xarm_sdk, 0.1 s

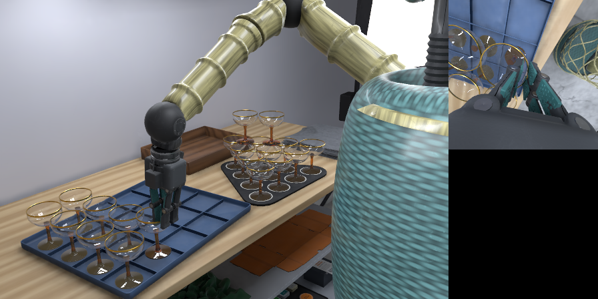R 548 194 133, 10 1 -100, -98 -15 -10, 12. Camera -215 770 631, 66 -67 -34, -72 -69 -3
arm.set_servo_cartesian([548.3, 194.2, 133.0, -174.3, -0.2, -81.3])
arm.set_gripper_position(88)

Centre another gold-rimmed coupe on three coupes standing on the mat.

arm.set_servo_cartesian([551.7, 182.4, 177.1, -174.2, -0.1, -81.3])
arm.set_gripper_position(0)
